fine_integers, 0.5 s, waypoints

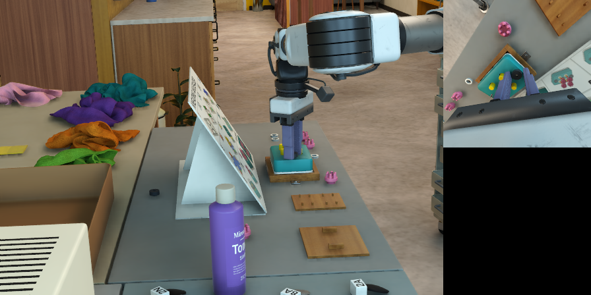R 533 -247 60, 0 0 -100, 71 70 0, 26. Base. Camera 1008 1080 497, -23 -93 -29, -97 25 -4
53291,-24746,6005,12083,28972,-55,2623,0,0,0

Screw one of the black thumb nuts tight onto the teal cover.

53285,-24769,5895,-4528,31029,-41,2623,-1,12,3
